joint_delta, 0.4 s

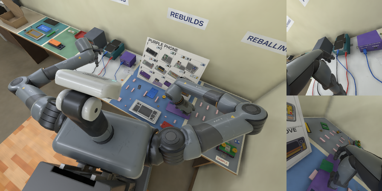R joints 74 78 -92 118 -114 96 -22, 417 -300 28, 9 1 -100, -12 -99 -2, 22, tips 17 20 108, 26 73 109, 6 44 75, -13 40 67. L joints 24 77 -26 118 47 -76 65, 580 359 142, -1 0 -100, -93 -37 1, 96, tips 17 13 122, 29 -106 123, 6 -107 125, -18 -107 121. Torso joints 622. Base. Camera -36 -150 843, 51 14 -85, 28 -96 1

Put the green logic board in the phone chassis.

R497499499499496496497501t500500500i500500500m500500500r500500500 L500500500500500500500500 B500500500
